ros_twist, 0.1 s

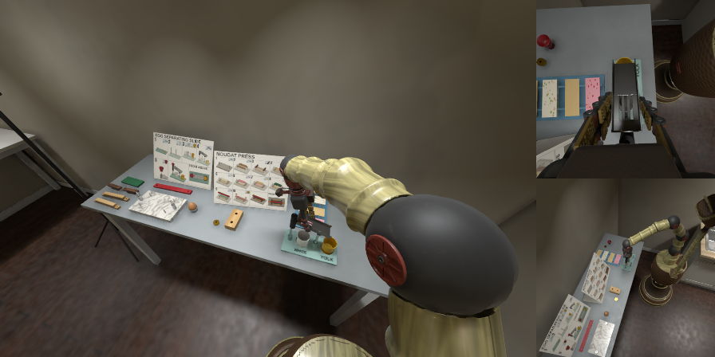R 507 132 185, -3 -32 -95, -100 8 0, 51. Camera 59 210 808, 73 15 -67, 20 -98 0

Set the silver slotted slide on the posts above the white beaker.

twist: {linear: {x: 0.001, y: 0.004, z: -0.016}, angular: {x: 0.00, y: -0.04, z: 0.00}}
gripper: {position: 0.042}
